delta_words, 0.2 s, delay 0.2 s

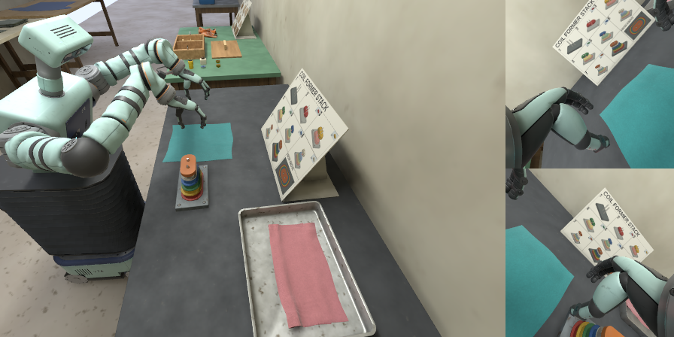R -205 451 716, 5 100 0, 100 -5 8, 53, tips 13 7 104, 18 72 105, 4 72 105. L -221 451 921, 5 100 0, -100 5 -8, 53, tips 13 -6 104, 18 -72 105, 3 -72 105. Base. Camera 1403, 0 67 74, 100 0 0

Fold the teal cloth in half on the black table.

R left 15 down 17 away 2 tipaway 0 open 4t500498500i500502500m500502500 L left 15 down 17 away 1 tipaway 0 open 4t500502500i500498500m500499500 B500500500
